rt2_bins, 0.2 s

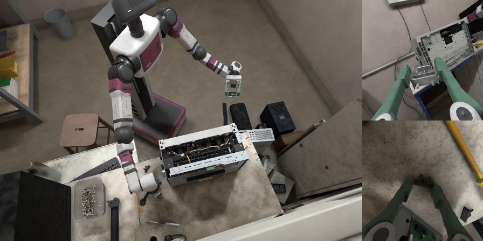R 443 -568 25, 4 -5 -100, -96 27 -5, 40. L 562 82 154, 29 -93 21, -93 -32 -15, 48. Camera 669 -622 1216, -23 36 -90, 87 48 -3

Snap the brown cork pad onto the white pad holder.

0 128 128 133 128 128 128 179 128 128 128 128 128 128 158
